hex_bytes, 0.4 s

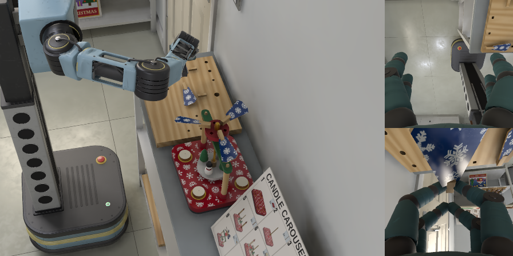R 11 1322 1478, -5 76 65, -100 1 -9, 6, tips 19 -9 131, 19 13 131, -19 4 130, -19 -7 130. L -113 1156 1723, 0 100 0, 23 0 -97, 112, tips 19 66 131, 19 -66 131, -19 -66 131, -19 66 131. Base. Camera 1475, 3 76 65, 100 -4 0

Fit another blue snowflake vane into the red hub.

9FD7623FD9A87E99F1FFF8008008008008008008008008008008008008008047FF800800800000800800800800800800800800800800800800800800800
